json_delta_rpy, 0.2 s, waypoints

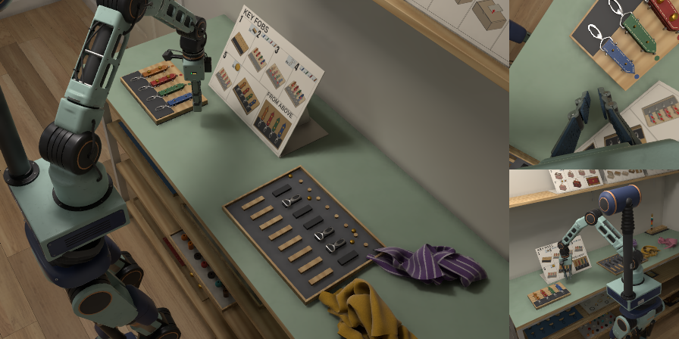R 495 246 924, 0 0 -100, 52 85 0, 21. Base. Camera -196 -1124 2211, 38 58 -72, 83 -55 0

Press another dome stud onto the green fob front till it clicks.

{"arm": {"position": {"x": 9.2, "y": -52.7, "z": -2.0}, "rotation": {"roll": 0.1, "pitch": 0.0, "yaw": -8.0}}}
